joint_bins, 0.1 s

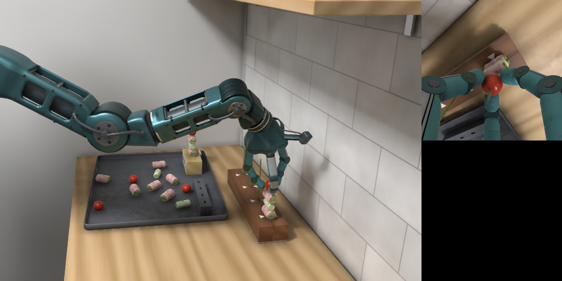R joints 13 52 59 26 -69 144, 717 -98 133, 17 1 -99, -91 -38 -16, 22, tips 0 -18 152, 18 10 152, -17 10 152. Torso joints 692. Base. Camera 355 -980 587, 22 91 -35, 97 -24 1

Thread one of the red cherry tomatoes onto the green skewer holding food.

128 128 128 128 128 128 40 128 127 128 129 128 128 127 129 128 128 128 128 128
